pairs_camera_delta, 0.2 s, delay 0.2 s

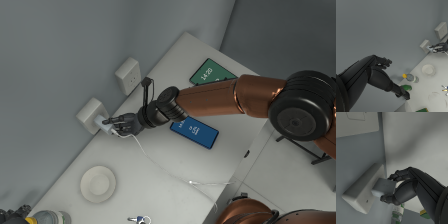R -168 39 765, -99 12 -2, 3 44 90, 38, tips 10 10 104, 21 60 106, 6 62 106, -9 32 49. L -148 157 333, -1 36 93, 81 55 -20, 81, tips 13 10 103, 18 -89 104, 3 -89 105, -11 -90 102. Camera 865, 1 -36 -93

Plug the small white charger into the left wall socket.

R: position x=+0 y=+1 z=+1 rotation rx=+0.7 ry=-0.2 rz=+0.2 grip=-14 thumb thumb_x=+2 thumb_y=+10 thumb_z=-1 index index_x=-1 index_y=-7 index_z=-1 middle middle_x=+0 middle_y=-6 middle_z=-1 ring ring_x=+0 ring_y=+0 ring_z=+0 | L: position x=+0 y=+0 z=+0
